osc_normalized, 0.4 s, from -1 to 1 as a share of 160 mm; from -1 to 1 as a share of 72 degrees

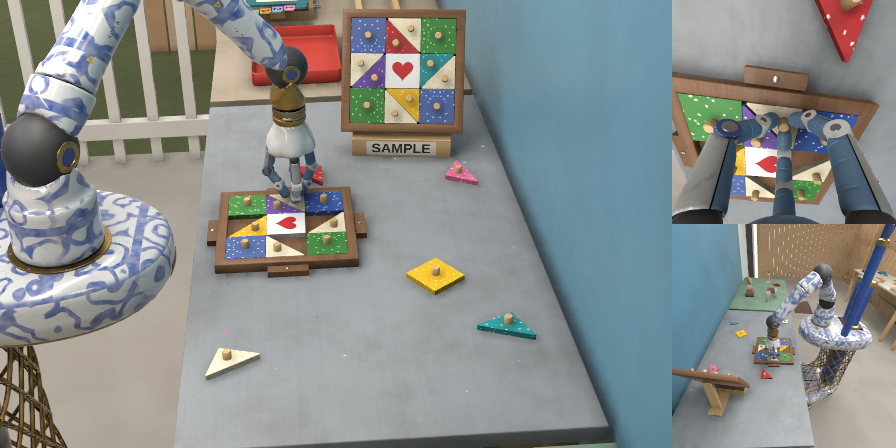R 429 282 33, 0 0 -100, 92 -38 0, 14, tips 0 -15 146, 13 7 146, -13 8 146. Base. Camera 432 -1361 991, 4 85 -53, 100 -6 -2

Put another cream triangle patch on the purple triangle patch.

[0.004, 0.014, 0.094, 0.000, 0.000, 0.000, 0.69, 0.000, -0.007, -0.002, 0.007, 0.003, -0.001, -0.009, 0.001, -0.002, 0.000, 0.000, 0.000]
